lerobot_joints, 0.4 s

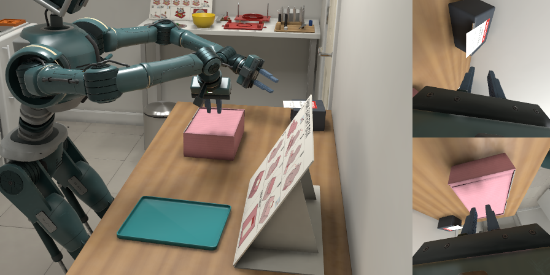R joints 101 37 -95 81 -58 69 -49, 541 -91 154, 2 54 -84, -100 2 -1, 20. L joints 91 49 -101 82 -105 11 -60, 700 215 144, 82 -45 -34, 39 2 92, 30. Torso joints 339. Base. Camera 762 -1705 723, -14 92 -38, 99 15 0
{"right_j1.pos": 100.9, "right_j2.pos": 36.5, "right_j3.pos": -95.3, "right_j4.pos": 80.5, "right_j5.pos": -57.7, "right_j6.pos": 69.4, "right_j7.pos": -48.9, "right_grip.pos": 18, "left_j1.pos": 90.9, "left_j2.pos": 49.1, "left_j3.pos": -100.5, "left_j4.pos": 81.6, "left_j5.pos": -105.2, "left_j6.pos": 10.6, "left_j7.pos": -60.0, "left_grip.pos": 27, "t1.pos": 339.0, "forward.pos": 0.0, "left.pos": 0.0, "turn_left.pos": 0.0}

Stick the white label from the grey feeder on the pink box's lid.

{"right_j1.pos": 100.9, "right_j2.pos": 36.5, "right_j3.pos": -95.3, "right_j4.pos": 80.5, "right_j5.pos": -57.7, "right_j6.pos": 69.3, "right_j7.pos": -48.9, "right_grip.pos": 18, "left_j1.pos": 89.8, "left_j2.pos": 48.8, "left_j3.pos": -99.6, "left_j4.pos": 80.7, "left_j5.pos": -108.0, "left_j6.pos": 9.8, "left_j7.pos": -58.0, "left_grip.pos": 27, "t1.pos": 339.9, "forward.pos": 0.2, "left.pos": -0.1, "turn_left.pos": 0.0}
